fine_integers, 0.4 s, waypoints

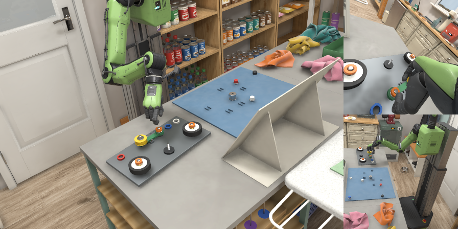R 495 -388 79, 0 0 -100, 56 -83 0, 19, tips 17 23 107, 17 71 108, 7 43 74, -10 40 66. Base. Camera 1329 -1000 760, -65 53 -54, 68 72 -12
49456,-38779,7878,29999,9277,37,1897,1671,2310,10680,1687,7066,10790,660,4348,7391,-982,4017,6600,0,0,0

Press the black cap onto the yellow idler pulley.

50388,-27751,9926,27129,15972,-15,1920,1673,2320,10681,1770,7039,10772,661,4346,7415,-981,4017,6527,-2,0,0
